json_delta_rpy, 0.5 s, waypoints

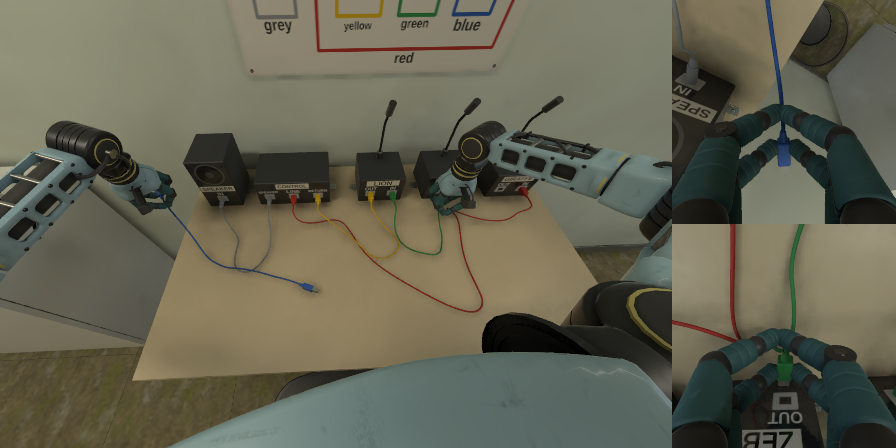R 449 -434 42, 4 -1 -100, 27 96 0, 0, tips 19 -9 129, 19 0 129, -19 12 130, -19 -12 130. L 634 276 112, 32 3 -95, -26 96 -6, 0, tips 18 2 130, 19 -7 131, -19 -11 130, -19 11 131. Base. Head -17 55. Camera 123 -22 580, 54 -17 -82, -29 -96 0

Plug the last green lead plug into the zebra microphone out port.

{"right": {"position": {"x": 16.2, "y": -6.4, "z": -2.7}, "rotation": {"roll": -3.8, "pitch": -8.8, "yaw": 4.9}, "thumb": {"thumb_x": -0.2, "thumb_y": 25.2, "thumb_z": -15.6}, "index": {"index_x": 0.0, "index_y": -35.6, "index_z": -33.3}, "middle": {"middle_x": 0.0, "middle_y": -40.2, "middle_z": -30.7}, "ring": {"ring_x": 0.0, "ring_y": 39.9, "ring_z": -30.6}}, "left": {"position": {"x": -0.1, "y": -0.1, "z": 0.1}, "rotation": {"roll": -0.1, "pitch": 0.0, "yaw": 0.0}, "thumb": {"thumb_x": 0.3, "thumb_y": -28.0, "thumb_z": -20.3}, "index": {"index_x": 0.0, "index_y": 41.4, "index_z": -35.8}, "middle": {"middle_x": 0.0, "middle_y": 40.3, "middle_z": -30.7}, "ring": {"ring_x": 0.0, "ring_y": -40.5, "ring_z": -31.7}}}
